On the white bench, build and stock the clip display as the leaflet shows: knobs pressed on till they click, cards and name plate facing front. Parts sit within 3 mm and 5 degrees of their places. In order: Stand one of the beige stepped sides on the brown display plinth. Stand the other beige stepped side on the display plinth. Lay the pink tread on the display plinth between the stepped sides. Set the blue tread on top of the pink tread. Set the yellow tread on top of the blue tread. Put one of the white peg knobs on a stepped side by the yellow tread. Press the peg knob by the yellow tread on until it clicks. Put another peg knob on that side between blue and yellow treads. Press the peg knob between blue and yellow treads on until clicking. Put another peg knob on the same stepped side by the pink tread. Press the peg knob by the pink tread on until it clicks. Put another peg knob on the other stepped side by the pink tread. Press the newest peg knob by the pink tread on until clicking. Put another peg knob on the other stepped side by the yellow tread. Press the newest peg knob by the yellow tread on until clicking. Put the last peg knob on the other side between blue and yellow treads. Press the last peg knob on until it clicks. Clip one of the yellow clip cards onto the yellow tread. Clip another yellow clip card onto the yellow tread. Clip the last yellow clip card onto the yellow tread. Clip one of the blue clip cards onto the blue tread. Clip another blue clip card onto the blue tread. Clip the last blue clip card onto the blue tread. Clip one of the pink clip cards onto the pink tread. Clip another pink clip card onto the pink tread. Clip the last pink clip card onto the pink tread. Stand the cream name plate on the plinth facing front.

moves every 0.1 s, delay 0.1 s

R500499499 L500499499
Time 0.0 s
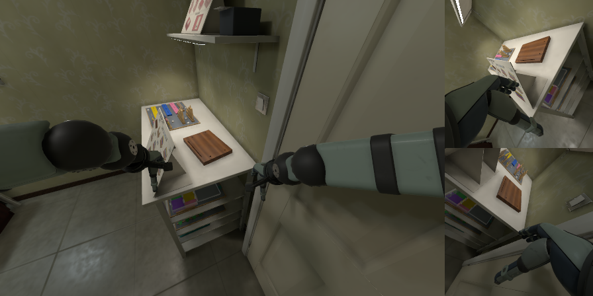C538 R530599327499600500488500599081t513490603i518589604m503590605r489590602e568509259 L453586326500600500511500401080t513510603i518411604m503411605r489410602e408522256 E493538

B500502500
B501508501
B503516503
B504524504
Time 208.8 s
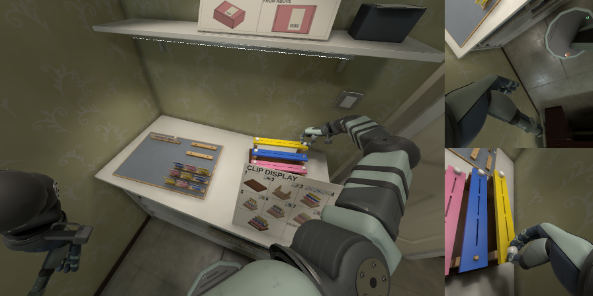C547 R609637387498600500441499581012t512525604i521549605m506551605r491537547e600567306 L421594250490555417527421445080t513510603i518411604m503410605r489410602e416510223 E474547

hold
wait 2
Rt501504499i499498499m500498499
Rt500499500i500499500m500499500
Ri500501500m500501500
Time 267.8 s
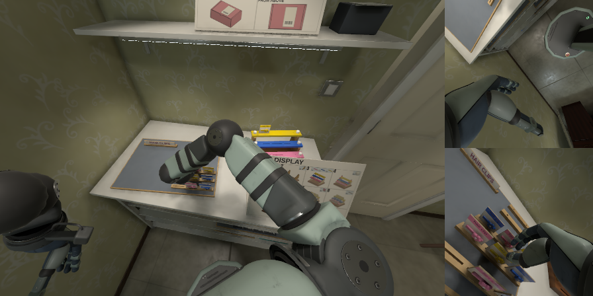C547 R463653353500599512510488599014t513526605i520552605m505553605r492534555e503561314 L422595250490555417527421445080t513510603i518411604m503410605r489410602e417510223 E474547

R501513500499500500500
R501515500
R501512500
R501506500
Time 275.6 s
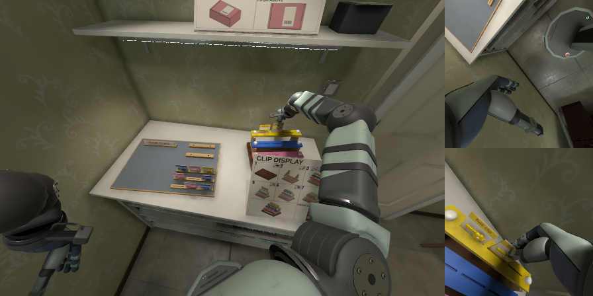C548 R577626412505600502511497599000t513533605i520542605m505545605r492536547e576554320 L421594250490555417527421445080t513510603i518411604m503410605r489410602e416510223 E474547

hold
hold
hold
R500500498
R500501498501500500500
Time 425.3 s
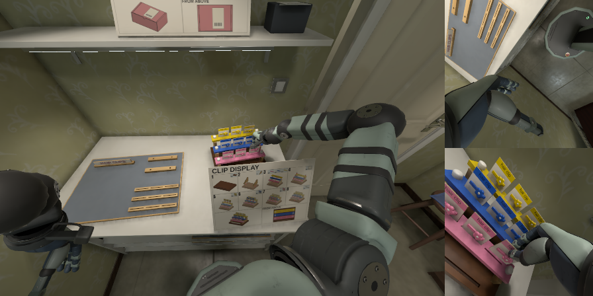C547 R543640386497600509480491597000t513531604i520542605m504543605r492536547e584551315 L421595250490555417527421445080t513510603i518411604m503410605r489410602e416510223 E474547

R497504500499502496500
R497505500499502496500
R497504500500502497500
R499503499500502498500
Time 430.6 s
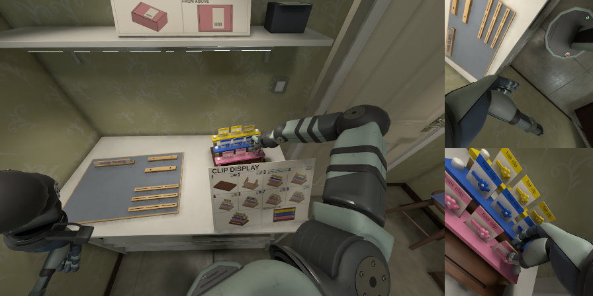C547 R542647387497600508482492598014t512525605i520552605m505552605r492534555e582554317 L421595250490555417527421445080t513510603i518411604m503410605r489410602e416510223 E474547

R499499501
R499499501
hold
hold
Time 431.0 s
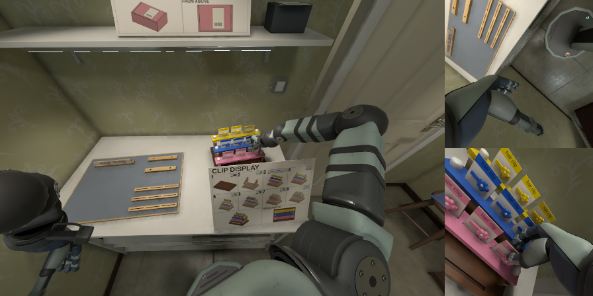C547 R542647387497600508482492598014t512525605i520552605m505552605r492534555e581554318 L421595250490555417527421445080t513510603i518411604m503410605r489410602e416510223 E474547

R499498499
hold
R500499499
hold
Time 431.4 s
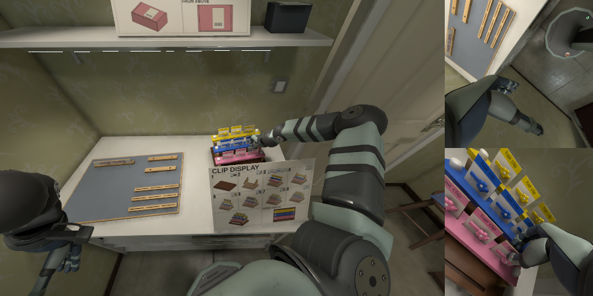C547 R542647388497600508482492598014t512525605i520552605m505552605r492534555e581554318 L421595250490555417527421445080t513510603i518411604m503410605r489410602e416510223 E474547

hold
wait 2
R499499499
R499499500
R499498500
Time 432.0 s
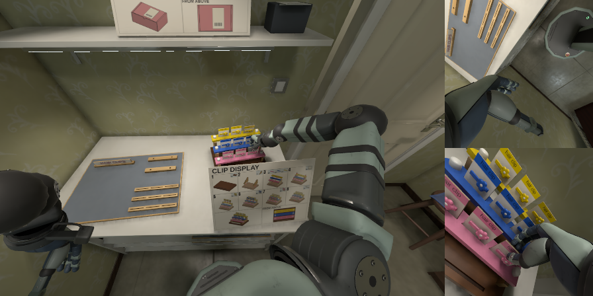C547 R542647388497600508482492598014t512525605i520552605m505552605r492534555e581554318 L421595250490555417527421445080t513510603i518411604m503410605r489410602e416510223 E474547

hold
hold
R500499499
hold
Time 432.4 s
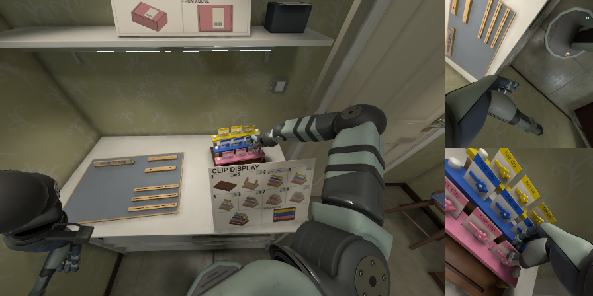C547 R542647388497600508482492598014t512525605i520552605m505552605r492534555e581554318 L421595250490555417527421445080t513510603i518411604m503410605r489410602e416510223 E474547

hold
R500499498
hold
hold
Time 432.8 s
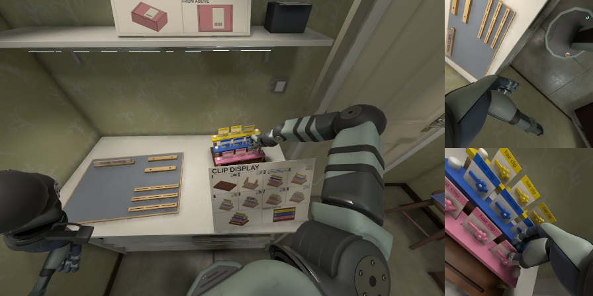C547 R542647388497600508482492598014t512525605i520552605m505552605r492534555e581554318 L421595250490555417527421445080t513510603i518411604m503410605r489410602e416510223 E474547

hold
R499499499
R499499500
hold
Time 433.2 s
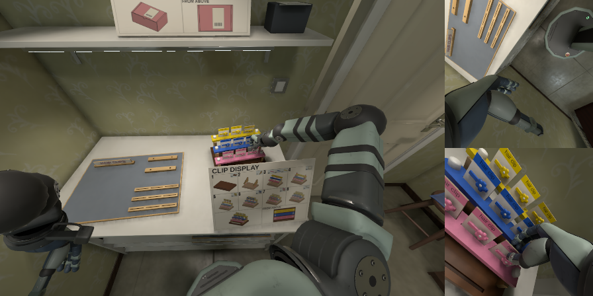C547 R542647388497600508482492598014t512525605i520552605m505552605r492534555e581554318 L421595250490555417527421445080t513510603i518411604m503410605r489410602e416510223 E474547

hold
hold
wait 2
R500498496
R501497494
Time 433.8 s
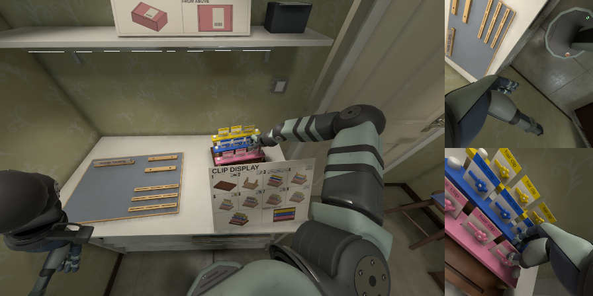C547 R542647388497600508482492598014t512525605i520552605m505552605r492534555e581554318 L421595250490555417527421445080t513510603i518411604m503410605r489410602e416510223 E474547

R501488495e507497495
R498479496
R486476495500499500500
R473478493500498500500
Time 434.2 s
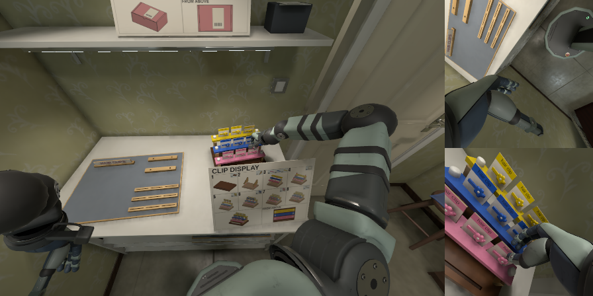C547 R540640386497600508481492598014t512525605i520552605m505552605r492534555e582550316 L421595250490555417527421445080t513510603i518411604m503410605r489410602e416510223 E474547

R462483492501498500500
R459490491500498500500
R472503493500498500500
R489512496
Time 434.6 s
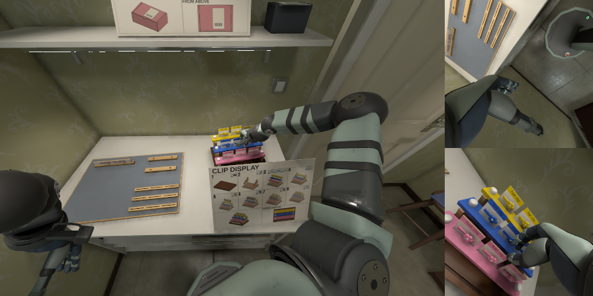C547 R525636383497600508478491597014t512525605i520552605m505552605r492534555e574546319 L422595250490555417527421445080t513510603i518411604m503410605r489410602e417510223 E474547

R499511498
hold
hold
hold
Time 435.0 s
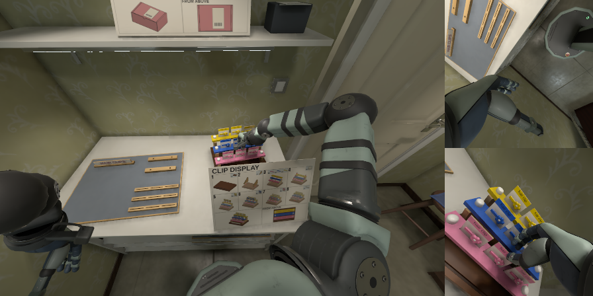C547 R525639383496600508478491597014t512525605i520552605m505552605r492534555e572548320 L421595250490555417527421445080t513510603i518411604m503410605r489410602e416510223 E474547

hold
R500499499
hold
R501499499
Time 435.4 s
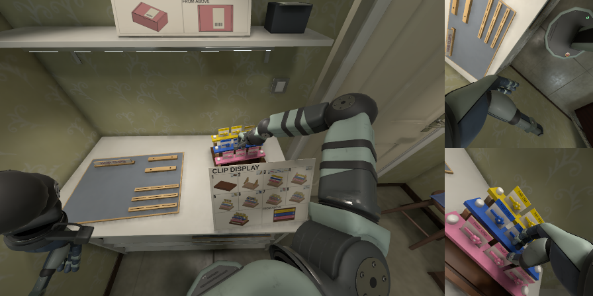C547 R525639383496600508478491597014t512525605i520552605m505552605r492534555e573548320 L421595250490555417527421445080t513510603i518411604m503410605r489410602e416510223 E474547

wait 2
R500499499
hold
R500500499
R499507499499500500500
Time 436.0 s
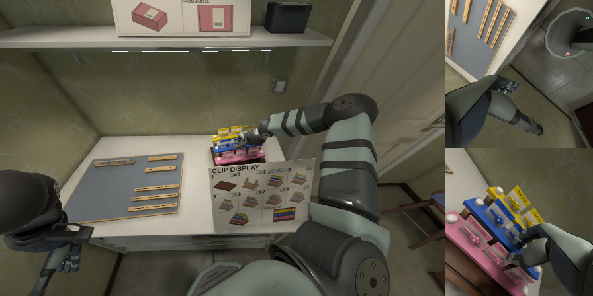C547 R525639384496600508478491597014t512525605i520552605m505552605r492534555e573548320 L421595250490555417527421445080t513510603i518411604m503410605r489410602e416510223 E474547

R499513499
R499515498
R499513499
R500507499
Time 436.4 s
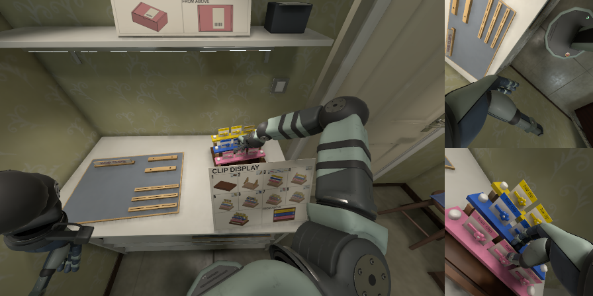C547 R525646384496600507478492597014t512525605i520552605m505552605r492534555e571551322 L421595250490555417527421445080t513510603i518411604m503410605r489410602e416510223 E474547

R500501498
hold
hold
hold
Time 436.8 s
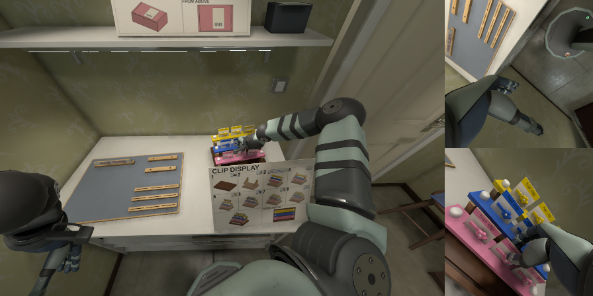C547 R525646384496600507478492597014t512525605i520552605m505552605r492534555e571552322 L421595250490555417527421445080t513510603i518411604m503410605r489410602e416510223 E474547

hold
R500499497
R500499496
R501499495
R501499495
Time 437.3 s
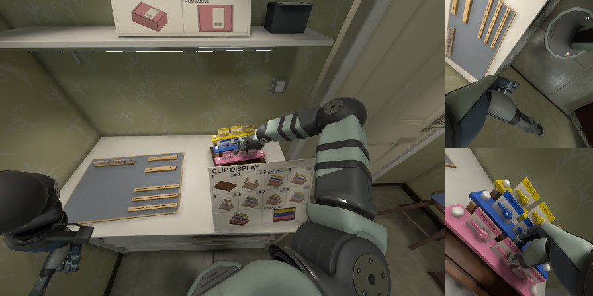C547 R525646382496600507478492597014t512525605i520552605m505552605r492534555e571551322 L421595250490555417527421445080t513510603i518411604m503410605r489410602e416510223 E474547

R501499495
R501499495
R500499496
R500499496
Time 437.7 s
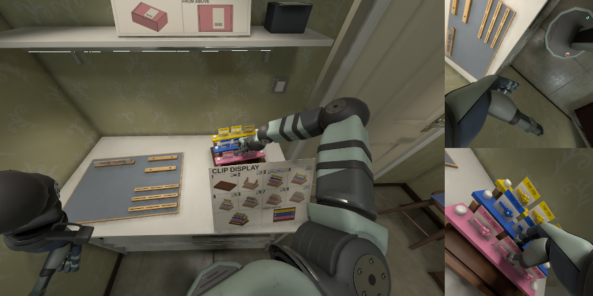C547 R525646381496600507478492597014t512525605i520552605m505552605r492534555e572551321 L421595250490555417527421445080t513510603i518411604m503410605r489410602e416510223 E474547

R500499495
R501499495
R500499499
R499499502
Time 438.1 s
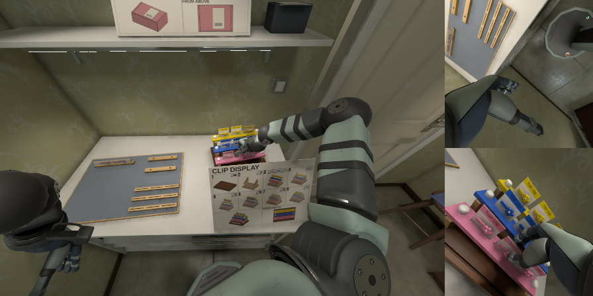C547 R526646380496600507478492597014t512525605i520552605m505552605r492534555e573551321 L421595250490555417527421445080t513510603i518411604m503410605r489410602e416510223 E474547

R498499503
R498499504
R499499503
R499499502
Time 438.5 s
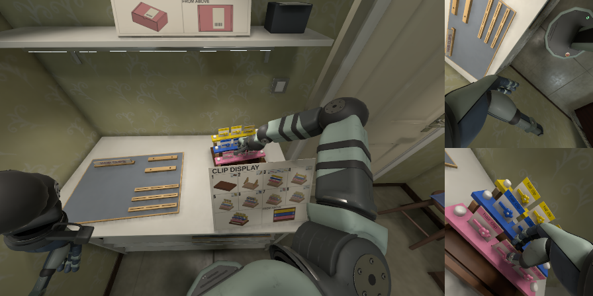C547 R525646382496600507478492597014t512525605i520552605m505552605r492534555e571551321 L421595250490555417527421445080t513510603i518411604m503410605r489410602e416510223 E474547

R499499502
hold
R500499501
R500499501
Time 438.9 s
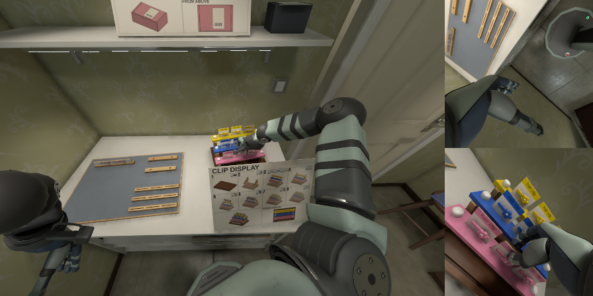C547 R525646383496600507478492597014t512525605i520552605m505552605r492534555e571551322 L421595250490555417527421445080t513510603i518411604m503410605r489410602e416510223 E474547

hold
hold
hold
hold
hold
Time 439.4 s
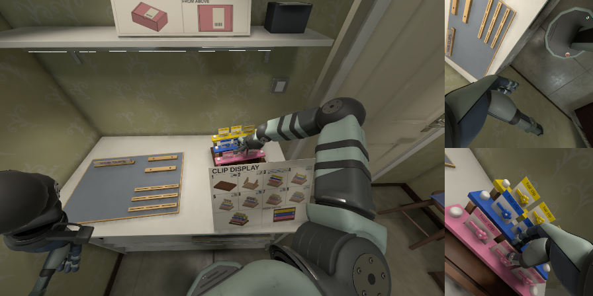C547 R525646383496600507478492597014t512525605i520552605m505552605r492534555e571551322 L421595250490555417527421445080t513510603i518411604m503410605r489410602e416510223 E474547

R499499499
R499499500
R500499501
hold
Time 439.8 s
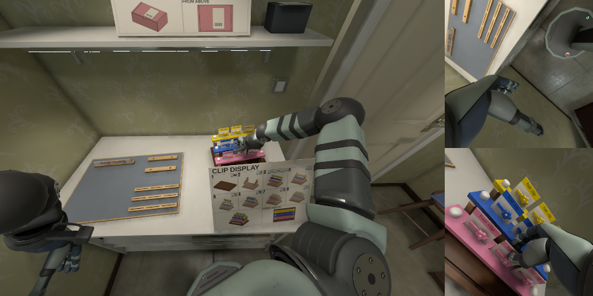C547 R525646384496600507478492597014t512525605i520552605m505552605r492534555e570552322 L421595250490555417527421445080t513510603i518411604m503410605r489410602e416510223 E474547

hold
R499499499
hold
hold
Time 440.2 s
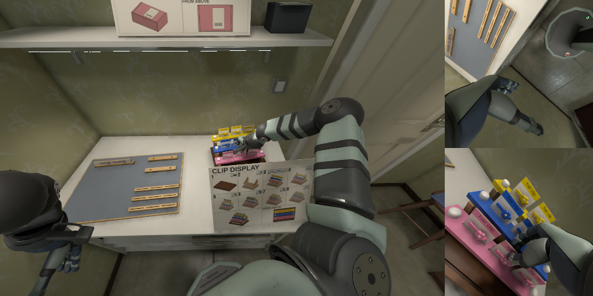C547 R524646384496600507478492597014t512525605i520552605m505552605r492534555e570552322 L421595250490555417527421445080t513510603i518411604m503410605r489410602e416510223 E474547

R500498499
hold
R500499499
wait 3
R501499496
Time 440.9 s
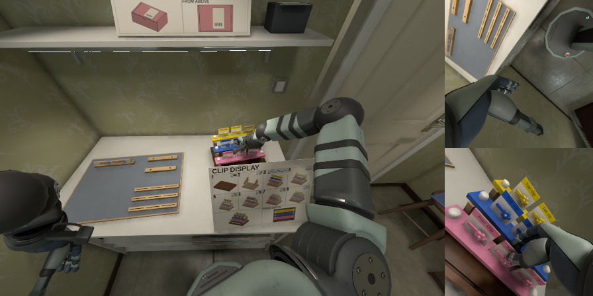C547 R524646384496600507478492597014t512525605i520552605m505552605r492534555e570552322 L421595250490555417527421445080t513510603i518411604m503410605r489410602e416510223 E474547

R501497494
R501488495
R501478499e506491494
R503469506e506488493
